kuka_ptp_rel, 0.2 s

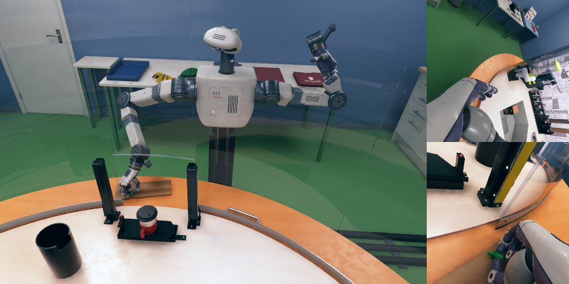R joints -42 63 2 118 6 -51 101, 357 -452 798, 16 14 -98, 68 -73 0, 1, tips 18 34 106, 19 57 108, 6 44 69, -10 40 61, -21 40 55. L joints -30 78 130 132 112 -115 147, 219 397 1429, 85 -51 -12, -38 -77 51, 96, tips 15 12 123, 21 -106 124, 4 -106 125, -13 -107 122, -28 -104 102. Torso joints 756. Base. Camera 1372 -43 1823, -83 -1 -56, -2 100 2

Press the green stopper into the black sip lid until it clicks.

R: GRIP(0.0)
R: SET_index({index_x 0.4, index_y -1.0, index_z 0.6})
R: SET_middle({middle_x 0.0, middle_y 0.1, middle_z -1.7})
R: SET_ring({ring_x 0.1, ring_y 0.0, ring_z -1.7})
R: SET_little({little_x -0.4, little_y -0.5, little_z -1.0})
